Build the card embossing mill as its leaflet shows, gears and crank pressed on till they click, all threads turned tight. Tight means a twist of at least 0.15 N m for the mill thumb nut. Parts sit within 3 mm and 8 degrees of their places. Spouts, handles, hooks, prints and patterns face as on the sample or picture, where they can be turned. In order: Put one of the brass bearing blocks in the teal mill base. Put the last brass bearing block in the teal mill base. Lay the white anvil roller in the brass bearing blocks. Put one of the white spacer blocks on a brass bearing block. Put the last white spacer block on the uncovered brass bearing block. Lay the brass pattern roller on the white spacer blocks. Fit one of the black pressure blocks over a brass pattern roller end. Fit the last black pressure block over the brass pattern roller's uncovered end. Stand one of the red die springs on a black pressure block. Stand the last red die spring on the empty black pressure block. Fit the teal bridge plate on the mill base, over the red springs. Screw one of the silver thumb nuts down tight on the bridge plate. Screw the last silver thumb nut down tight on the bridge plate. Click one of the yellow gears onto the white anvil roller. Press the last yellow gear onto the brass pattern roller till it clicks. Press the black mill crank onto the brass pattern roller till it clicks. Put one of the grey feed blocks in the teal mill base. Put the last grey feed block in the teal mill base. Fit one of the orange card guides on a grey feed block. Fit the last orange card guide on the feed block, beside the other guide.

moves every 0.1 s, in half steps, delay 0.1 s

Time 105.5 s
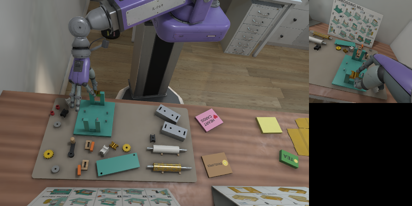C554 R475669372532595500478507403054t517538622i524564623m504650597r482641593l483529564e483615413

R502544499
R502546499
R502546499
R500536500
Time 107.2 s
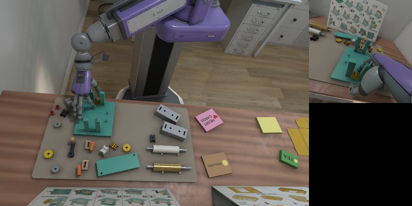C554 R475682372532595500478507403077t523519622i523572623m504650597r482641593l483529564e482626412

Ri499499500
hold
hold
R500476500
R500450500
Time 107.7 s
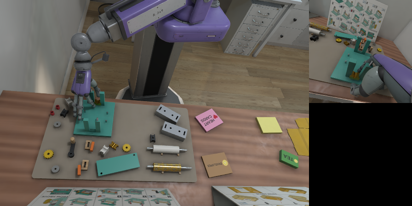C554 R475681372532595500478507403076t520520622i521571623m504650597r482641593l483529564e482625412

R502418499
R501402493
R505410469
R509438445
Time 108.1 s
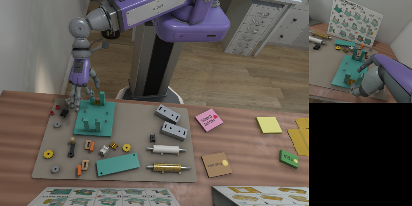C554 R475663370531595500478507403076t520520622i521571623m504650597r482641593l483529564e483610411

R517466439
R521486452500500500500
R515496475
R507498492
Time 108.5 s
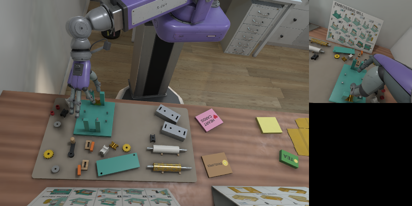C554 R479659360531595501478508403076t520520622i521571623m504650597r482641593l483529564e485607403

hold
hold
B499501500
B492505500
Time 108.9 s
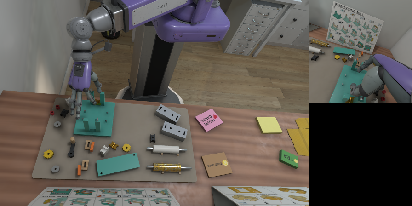C554 R479659360531595500478508403076t520520622i521571623m504650597r482641593l483529564e486607403

B480512500
B470518500
B469519500
B479513500
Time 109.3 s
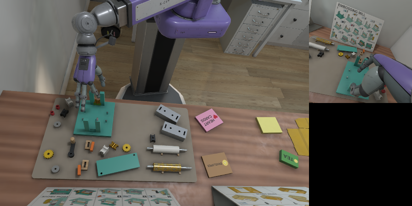C554 R482658370531595500478508403076t520520622i521571623m504650597r482641593l483529564e488607411

hold
hold
hold
hold
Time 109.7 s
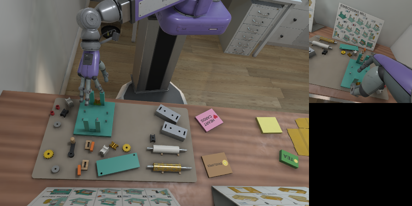C554 R483659373531595500478508403076t520520622i521571623m504650597r482641593l483529564e490607416

hold
hold
hold
R508498479500504504500
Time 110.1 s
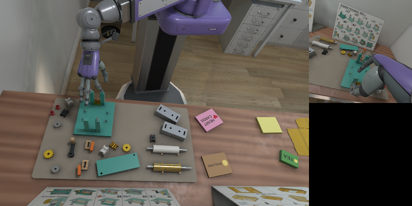C554 R483659373531595500478508403076t520520622i521571623m504650597r482641593l483529564e490607416

R515498453499508507500
R528498424497514512500
R535500406497518517500
R544498393496522520500
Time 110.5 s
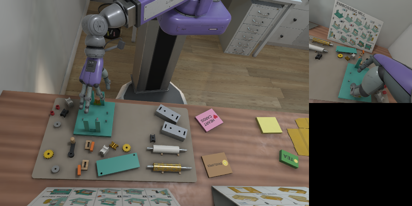C554 R488659360524597497469505405076t520520622i521571623m504650597r482641593l483529564e499606406

R546498387497522521500
R548498386497522521500
R547504389499522521500
R538534409497518517500
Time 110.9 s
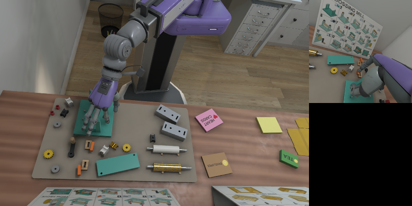C554 R496659336508599494454499411076t520520622i521571623m504650597r482641593l483529564e515607387

R528568433498514514500
R514592464
R506596488
R500578500
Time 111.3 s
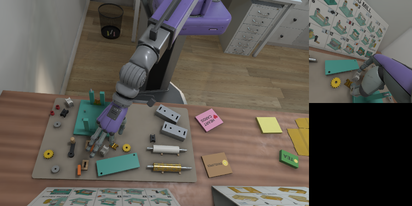C554 R500676327502600493449495414076t520520622i521571623m504650597r482641593l483529564e521621378

R501554502
R501528502
hold
hold
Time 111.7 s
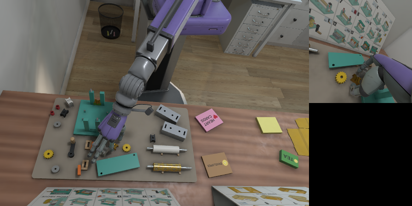C554 R500683327502600493449495414076t520520622i521571623m504650597r482641593l483529564e521628378

hold
hold
hold
R498498501
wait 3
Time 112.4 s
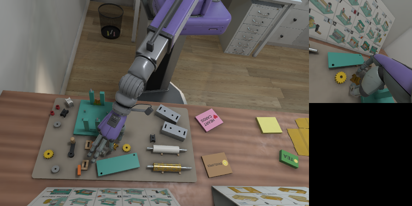C554 R500683327502600493449495414076t520520622i521571623m504650597r482641593l483529564e520628378

R498506501500502500500
R496514502
R498518501
R498516501
R500510500
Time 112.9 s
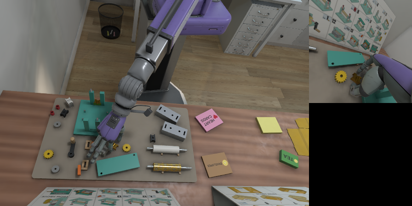C554 R499686327502600493448495415076t520520622i521571623m504650597r482641593l483529564e520630378

R501504502
hold
Rt500497500
Rt501488501i500493500
Rt504487500i500487498
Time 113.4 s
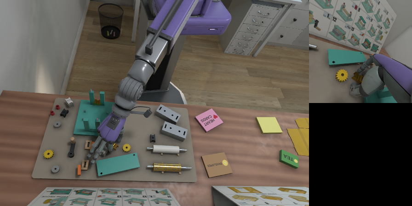C554 R499687327502600493448495415075t520520622i521571623m504650597r482641593l483529564e520631378

Rt504503500i500485497
Rt500509500i500483496
R500500500t496512500i499486496
Rt492508499i499489496
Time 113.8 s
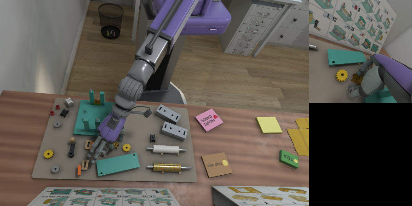C554 R499687327502600493448495415068t523518622i521553620m504650597r482641593l483529564e520631378

Rt490504499
Rt490504499i500496498
Ri500494497
Rt498504500i500494497
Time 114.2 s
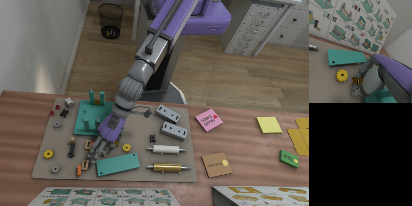C554 R499687327502600493448495415064t513520622i521549619m504650597r482641593l483529564e520631378

Rt503503500i500494497
Rt508503500
Rt512502500
Rt515491500i500504502
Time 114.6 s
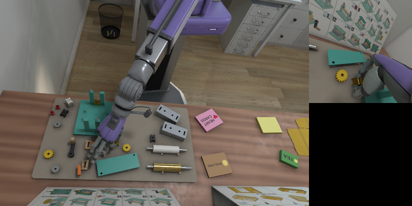C554 R499687327502600493448495415064t515520622i522547618m504650597r482641593l483529564e520631378

Rt515503498i500512503
Rt512500499i499510503
Rt501502499i499508501
Rt492500500i501512502
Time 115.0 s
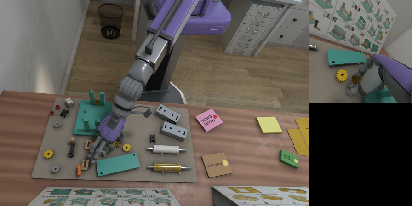C554 R499687327502600493448495415069t531519622i521556620m504650597r482641593l483529564e520631378

Rt490500500i502513502
Rt492501500i502512502
Ri500506501
Rt498500500i499503501
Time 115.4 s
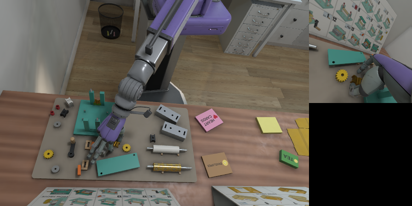C554 R499687327502600493448495415075t522519622i522568622m504650597r482641593l483529564e520631378

hold
hold
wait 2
R501476502
R501458502
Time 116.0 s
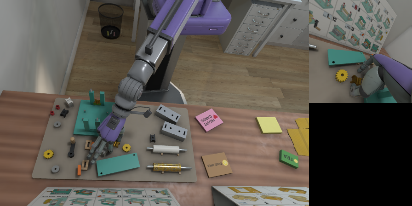C554 R499687327502600493448495415076t520519622i521571623m504650597r482641593l483529564e520630378

hold
R501498502
hold
hold
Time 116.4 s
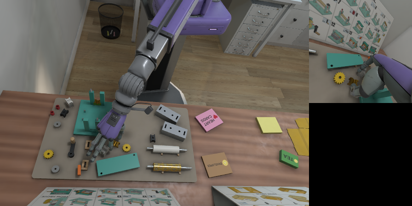C554 R500683327502600493448495415076t520519622i521571623m504650597r482641593l483529564e520627378

hold
R496500506503492501500
R495500513505482502500
R493500519508476503500
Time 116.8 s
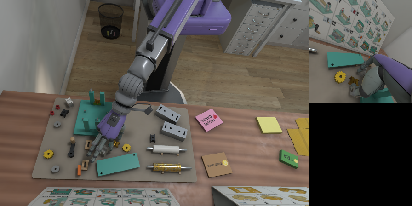C554 R499683328502600494450495414076t520519622i521571623m504650597r482641593l483529564e520627378

R493504519508474503500
R494516512505482502500
R498526505503492501500
R501520502
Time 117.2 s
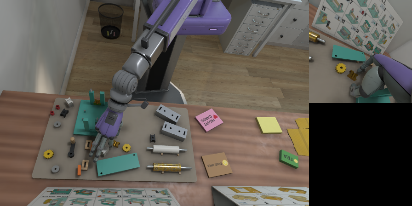C554 R498685331500600499464499407077t520519622i521571623m504650597r482641593l483529564e516627380

R501508502
hold
hold
Rt501503499i500494500
Rt501515498i500487498
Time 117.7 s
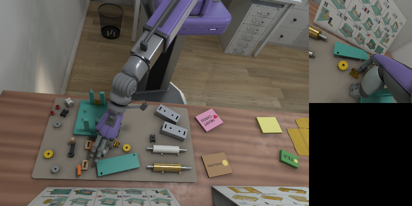C554 R498687331500600499465499406076t520519622i521571623m504650597r482641593l483529564e516630380

Rt501526497i500485497
Ri499482495
Rt501519497i499485496
Rt502527490i499486496
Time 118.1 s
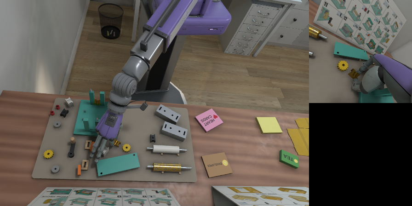C554 R498687331500600499465499406057t520533621i522562622m504650597r482641593l483529564e516630380

Rt502528490
Ri499485495
Rt504522491i498480494
Rt507519492i497477493
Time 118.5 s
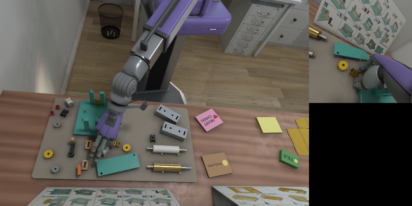C554 R498687331500600499465499406053t518541621i523567623m504650597r482641593l483529564e516630380

Rt509518492i497477493
hold
R500496500
R500478500
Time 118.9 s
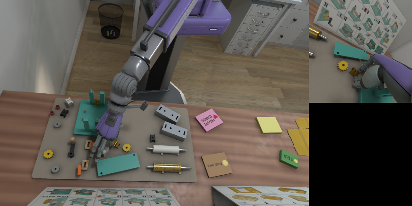C554 R498687331500600499465499406054t524539622i521566623m504650597r482641593l483529564e516629380

R500454500
R500422500
R499400503
R497386504500498500500
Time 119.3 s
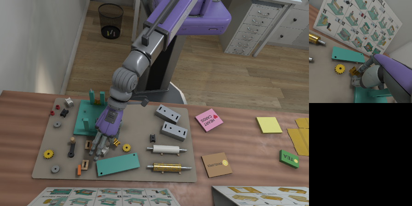C554 R498679331500600499465499406054t526539622i521566623m504650597r482641593l483529564e516622380

R487388506499496498500
R454416520497486493500
R420452536495476489500
R404480544493472486500
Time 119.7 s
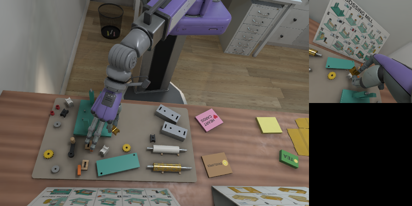C554 R492656334503600498471499404054t526539622i521566623m504650597r482641593l483529564e505604385

R405494543493472486500
R432510530496480491500
R461518516497488495500
R487514506
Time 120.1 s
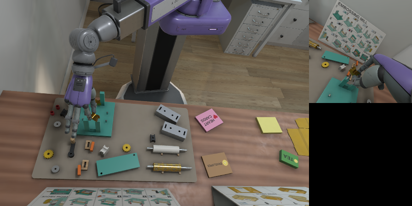C554 R476656341512599495488497401054t526539622i521566623m504650597r482641593l483529564e486606390

hold
hold
hold
R500496500500490500500
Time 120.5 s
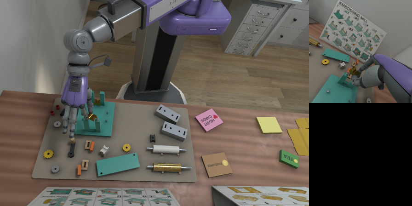C554 R475658342513599495489497401054t526539622i521566623m504650597r482641593l483529564e485607390

R497494499499478498500
R495492498496466497500
R494492496494456496500
R496490495495454494500
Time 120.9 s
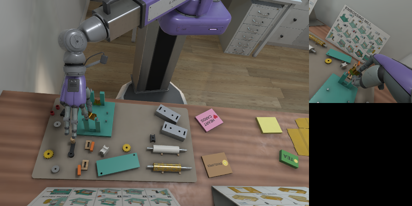C554 R474657341514599496507495400054t527539622i521566623m504650597r482641593l483529564e478607388

R494492496495456494500
R496504497496468495500
R499514498498482496500
R502512499
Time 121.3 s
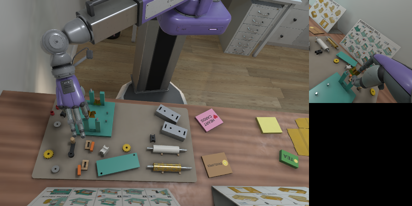C554 R473656341518598497532491406054t527539622i521566623m504650597r482641593l483529564e470607384

R500502500500498500500
R501498502
hold
hold
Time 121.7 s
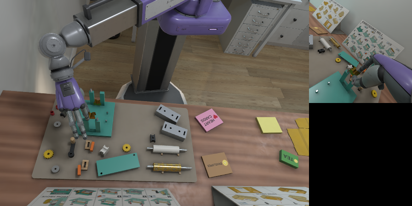C554 R473658341519598498535491407054t527539622i521566623m504650597r482641593l483529564e469609383

hold
R500500500
R500504500
R502508499
R503510501
R503510501
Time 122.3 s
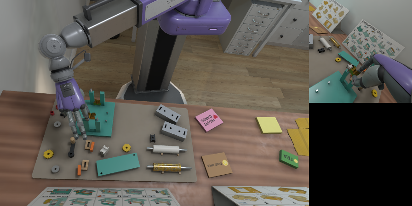C554 R473659340519598498535491407054t527539622i521566623m504650597r482641593l483529564e469611383

R501510502
R500508500
R500508500503500501500
R503508501
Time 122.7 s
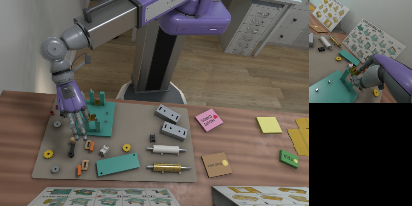C554 R473661340519598498535491407054t527539622i521566623m504650597r482641593l483529564e469612383

R503508501501500502500
R501506502498500505500
R501504502498500510500
R503502501500500513500
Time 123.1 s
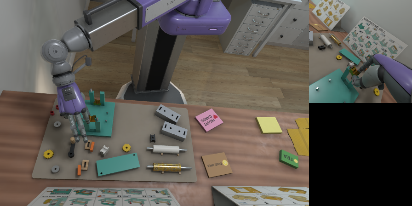C554 R473664340516599498535492407053t527539622i521566623m504650597r482641593l483529564e470613383

R504502500501500515500
R504504500502500513500
R503506501501500506500
R503506501499500503500
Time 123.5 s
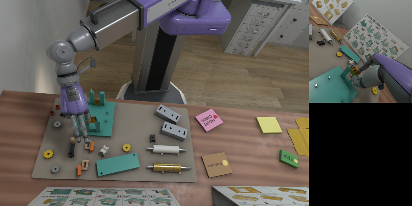C554 R474665340507600499536496407053t527539622i521566623m504650597r482641593l483529564e474613383

hold
hold
hold
R500514500
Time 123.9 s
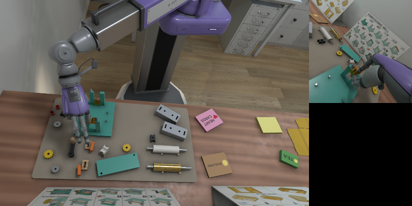C554 R474666340507600498536496407053t527539622i521566623m504650597r482641593l483529564e475613383

R500530500
R501542502
R501546502
R501546502
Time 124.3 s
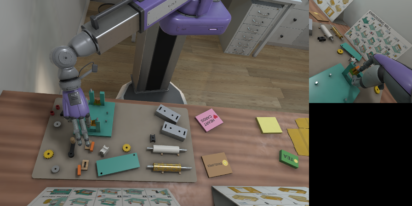C554 R474671340507600498536496407053t527539622i521566623m504650597r482641593l483529564e474618383

R501544502
R500536500
R501526502
R501512502
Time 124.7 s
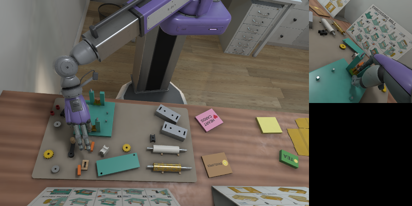C554 R474681340507600498536496407053t527539622i521566623m504650597r482641593l483529564e474627383

hold
hold
Rt497503498i500497500
Rt492483500i500506500
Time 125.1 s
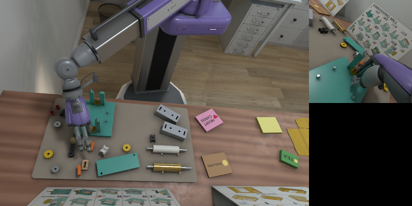C554 R474682340507600498536496407053t527539622i521566623m504650597r482641593l483529564e474627383

Rt491483501i500508500
R502500499t491486501i500508500
Rt498493500i500507500
Rt501498500i500501500
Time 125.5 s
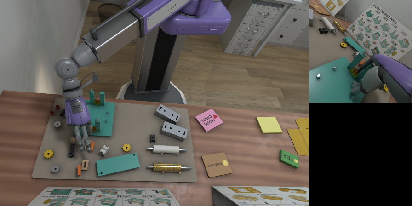C554 R474682340507600498536496407072t518524623i521574624m504650597r482641593l483529564e474627383

Rt503499500i500498500
hold
hold
hold
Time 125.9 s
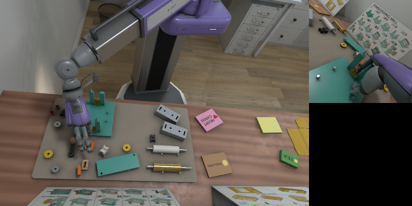C554 R474682340507600498536496407074t520522623i521574624m504650597r482641593l483529564e474627383

hold
R501474502t495487499i500502499m500452525r505462526l498508527
R501444502t495491499i500502499m500448525r505454527l492533543
R503412501t496496499i500502499m500451518r504456521l489549538
R514400498500502500500t498503500m500477503r502474506
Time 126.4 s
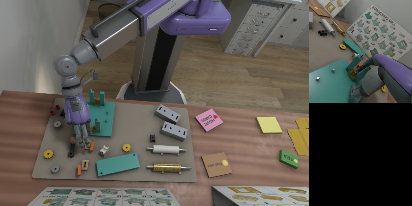C554 R474675341507600498536496407062t516514622i521575624m504607622r487606617l479544599e475619383

R553420490501506502500m500489501r501486501
R596456483501510502500m500491500r500488500
R620490478501514502500t500502500m500490500r500489500l500502500
R627508477501514502500t500499500m499489500r500490500
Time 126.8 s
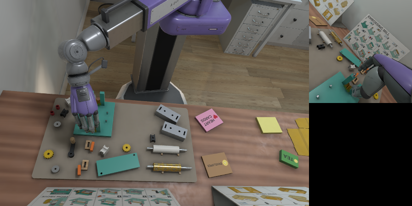C554 R487661338505600499531497405050t515518622i521576623m505590623r488585620l472578607e492609383

R627518477501514502500t500499500m499489500r500496500
R625522478499514503500t500499500m500495500r500497500
R625524478499516503500t500501500m500495500
R627528477501516502500i500498500m500499500
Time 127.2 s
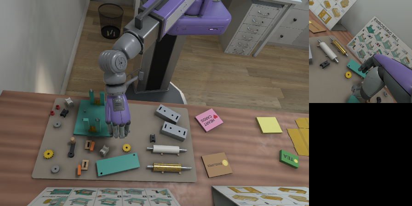C554 R513665333503600499521498402045t515517622i521576623m504579623r488578620l472578607e517612381

R625530478501514502500t501514497i500491499m500495499
R621532480502512504500t500501500i500501500m500499500
R617534480501512502500m500499500l500499500
R604536481501512502500
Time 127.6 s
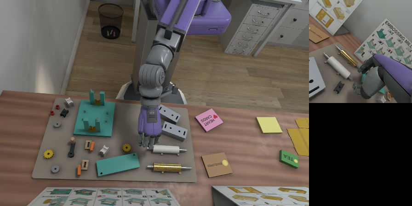C554 R538672328500600500511500401035t515524621i521572623m504576622r488577620l472578607e541617379

R570538489500508500500
R535536494498504501500l501499500
R511524499
hold
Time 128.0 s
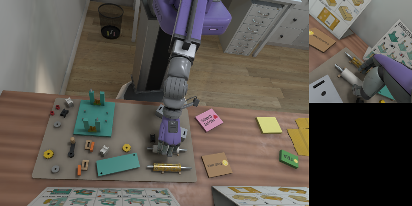C554 R551680326499600500505500400042t515519622i521576623m504576623r488577620l473577607e550623377

hold
hold
R498514501
R498528501499500498500
